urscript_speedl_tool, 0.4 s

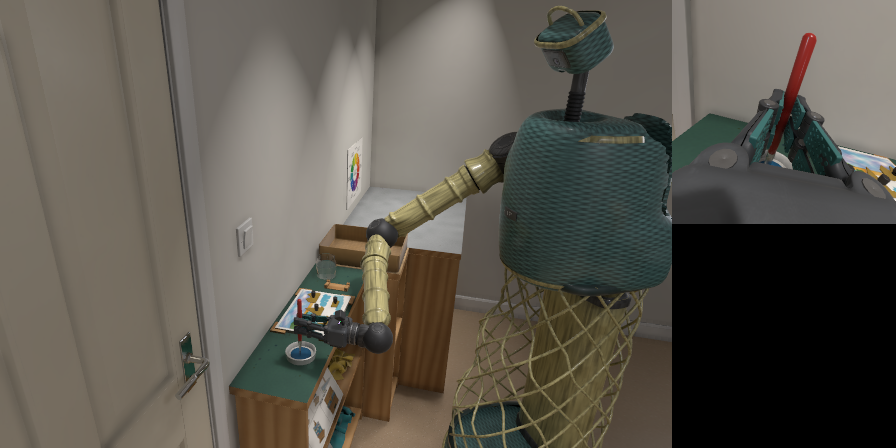R -96 815 1187, -96 -1 28, 28 -1 96, 13. Camera 944, 0 38 92, 100 -1 0

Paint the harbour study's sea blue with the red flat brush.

speedl(in_tool([0.001, 0.041, -0.001, 0.00, 0.00, 0.00]), a=5)
rq_move(255)
